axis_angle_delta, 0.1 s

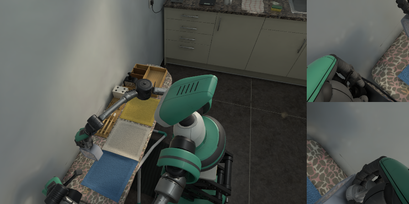R 593 182 944, -2 -1 -100, 96 28 -2, 27, tips 14 26 124, 21 67 125, 4 68 126, -12 61 121, -28 63 109. L 560 426 981, 1 0 -100, -94 34 -1, 20, tips 15 -30 124, 21 -60 125, 4 -70 125, -12 -63 121, -27 -62 109. Base. Camera 48 550 1903, 23 -61 -76, -95 -30 -5

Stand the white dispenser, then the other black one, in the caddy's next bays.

right position: -1.5 -2.7 1.6; rotation: 0.60 -0.63 0.50 0.7; gripper: 1.2; thumb: 0.2 2.7 -0.9; index: -0.1 -1.6 -0.5; middle: 0.1 -1.0 -0.4; ring: 0.0 0.0 0.0; little: 0.0 0.0 0.0
left position: -0.5 -1.4 0.0; rotation: -0.03 0.01 -1.00 0.5; gripper: 0.5; thumb: 0.1 -2.7 -1.0; index: -0.1 1.3 -0.5; middle: 0.0 1.1 -0.4; ring: 0.1 0.4 -0.1
